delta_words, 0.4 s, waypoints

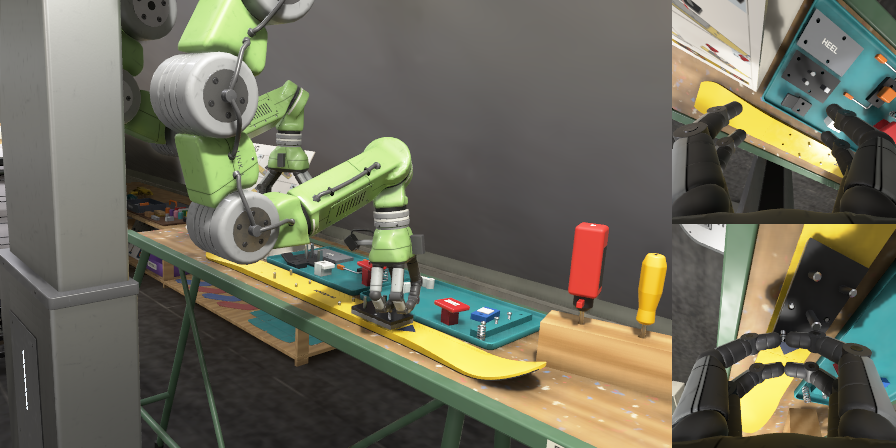R 122 348 958, 13 99 -7, 45 0 90, 3, tips 18 -10 131, 18 9 131, -18 7 130, -18 -8 130. L -107 253 1390, 0 100 0, 94 0 -33, 94, tips 18 55 147, 18 -55 147, -18 -55 147, -18 55 147. Base. Camera 1249, 1 20 98, 100 -4 0

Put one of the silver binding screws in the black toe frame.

R right 1 down 7 near 1 tipaway 0 close 3t500501499i500498500m500500500r500500500 L right 0 open 1t500500500i500499500m500499500r500500500 B500500500
